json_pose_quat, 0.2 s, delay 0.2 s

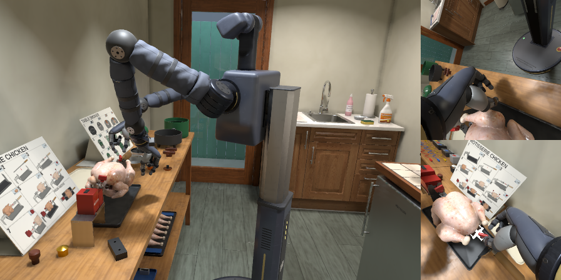R 542 200 201, -20 16 -97, 63 77 0, 10, tips 15 29 124, 15 64 125, 6 44 75, -10 40 66, -22 39 60. L 364 227 144, 22 15 -96, 27 94 21, 11, tips 15 -28 125, 15 -65 126, 6 -44 74, -10 -40 66, -21 -39 60. Base. Camera -395 1114 613, 45 -85 -27, -88 -48 4
{"right": {"position": [0.542, 0.200, 0.201], "rotation": [0.123, -0.333, -0.934, -0.044], "gripper": 0.010, "thumb": [0.015, 0.029, 0.124], "index": [0.015, 0.064, 0.125], "middle": [0.006, 0.044, 0.075], "ring": [-0.010, 0.040, 0.066], "little": [-0.022, 0.039, 0.060]}, "left": {"position": [0.364, 0.227, 0.144], "rotation": [0.099, 0.149, 0.980, 0.090], "gripper": 0.011, "thumb": [0.015, -0.028, 0.125], "index": [0.015, -0.065, 0.126], "middle": [0.006, -0.044, 0.074], "ring": [-0.010, -0.040, 0.066], "little": [-0.021, -0.039, 0.060]}, "base": [0.000, 0.000, 0.000]}

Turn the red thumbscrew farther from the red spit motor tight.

{"right": {"position": [0.535, 0.204, 0.175], "rotation": [0.124, -0.321, -0.938, -0.042], "index": [0.015, 0.065, 0.125], "little": [-0.021, 0.039, 0.060]}, "left": {"position": [0.365, 0.227, 0.144], "gripper": 0.012, "index": [0.015, -0.066, 0.126], "ring": [-0.010, -0.040, 0.065]}}
